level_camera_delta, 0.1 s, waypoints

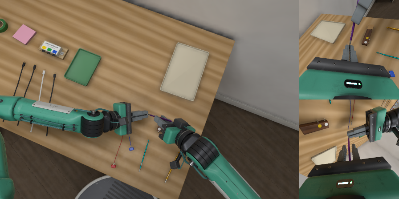R 35 799 146, -55 60 58, -80 -59 -13, 18. L -23 855 176, 80 54 27, 2 42 -91, 4. Camera 927, 0 96 26, 100 0 0

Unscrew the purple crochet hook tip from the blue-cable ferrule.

R497498502454557524500 L500500500499500500496
